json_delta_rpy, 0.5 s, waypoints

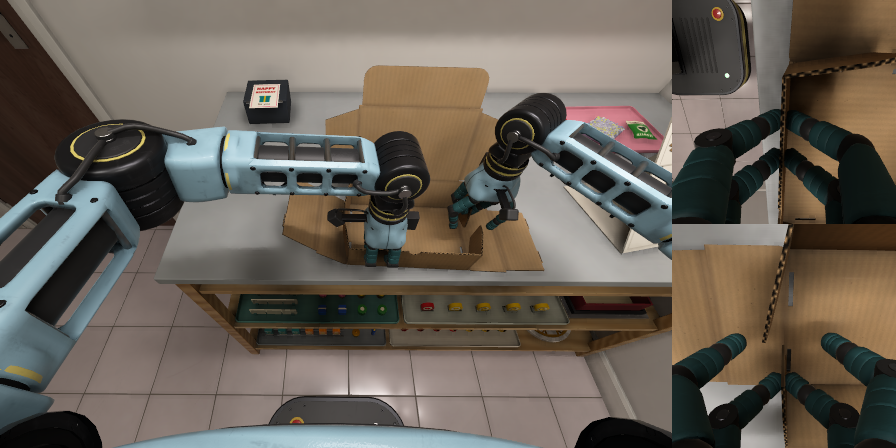R 484 -269 862, 1 0 -100, 2 100 0, 57, tips 19 -37 131, 19 37 131, -19 7 130, -19 -7 131. L 398 -76 859, 1 0 -100, 100 -2 1, 0, tips 18 6 130, 19 -6 131, -19 -7 131, -19 6 130. Base. Head 1 55. Camera 126 -1 1340, 58 1 -82, 1 -100 0

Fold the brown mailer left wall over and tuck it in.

{"right": {"position": {"x": -6.6, "y": 1.7, "z": -7.8}, "rotation": {"roll": 0.1, "pitch": 0.4, "yaw": 0.0}, "grip": 0.52, "thumb": {"thumb_x": 0.0, "thumb_y": 0.2, "thumb_z": 0.0}, "index": {"index_x": 0.0, "index_y": 0.4, "index_z": 0.0}, "middle": {"middle_x": 0.0, "middle_y": -12.7, "middle_z": -6.2}, "ring": {"ring_x": 0.0, "ring_y": 13.8, "ring_z": -7.0}}, "left": {"position": {"x": 0.0, "y": 0.1, "z": -0.5}, "rotation": {"roll": 0.1, "pitch": 0.0, "yaw": 0.1}, "thumb": {"thumb_x": 0.1, "thumb_y": -22.7, "thumb_z": -13.7}, "index": {"index_x": 0.0, "index_y": 34.1, "index_z": -27.3}, "middle": {"middle_x": 0.0, "middle_y": 34.9, "middle_z": -27.4}, "ring": {"ring_x": 0.0, "ring_y": -34.0, "ring_z": -27.1}}}
